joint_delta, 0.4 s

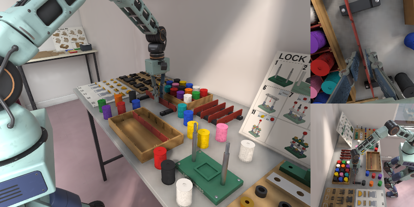R joints -29 51 0 77 -1 52 114, 551 294 816, 0 -1 -100, -99 -11 0, 18. Torso joints 312. Base. Camera 168 -449 1184, 39 81 -43, 89 -46 -5

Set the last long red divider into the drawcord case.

R498499498507499489502482 B500500500
